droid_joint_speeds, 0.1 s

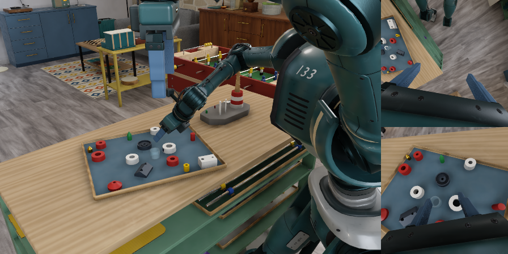R joints 63 63 -87 122 29 -82 -83, 466 -319 87, 55 -32 -77, -49 -87 1, 62. L joints 148 35 -115 96 -44 98 -126, 383 163 452, 0 0 -100, 0 100 0, 110. Torso joints 428. Base. Camera 308 679 622, 6 -89 -45, -100 -6 -1

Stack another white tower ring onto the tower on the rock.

[-0.26, 0.30, -0.20, 0.21, -0.68, 0.35, 0.09, 0.44, -0.01, 0.00, 0.00, -0.01, 0.00, 0.00, -0.01, 0.00, 0.000, 0.000, 0.000, 0.00]
